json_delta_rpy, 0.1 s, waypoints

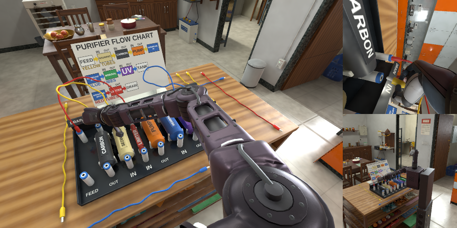R 678 -104 123, 79 -21 -58, 34 93 13, 3, tips 15 27 90, 16 48 91, 5 37 53, -8 36 47, -18 35 43. Base. Head -41 46. Camera 113 -55 615, 53 -45 -72, -65 -76 0

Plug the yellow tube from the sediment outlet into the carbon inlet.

{"arm": {"position": {"x": 1.7, "y": -0.7, "z": -1.2}, "rotation": {"roll": 0.1, "pitch": -0.1, "yaw": 0.0}, "grip": 0.00, "thumb": {"thumb_x": 2.6, "thumb_y": 19.0, "thumb_z": -11.3}, "index": {"index_x": 3.9, "index_y": -18.2, "index_z": -12.5}, "middle": {"middle_x": 0.0, "middle_y": -0.4, "middle_z": 0.3}, "ring": {"ring_x": -0.2, "ring_y": -0.6, "ring_z": -0.1}, "little": {"little_x": 0.3, "little_y": 0.0, "little_z": -0.1}}, "base": {"forward": -0.1, "left": -0.6, "turn_left": 0.0}, "head": {"pan": 0.4, "tilt": 0.1}}
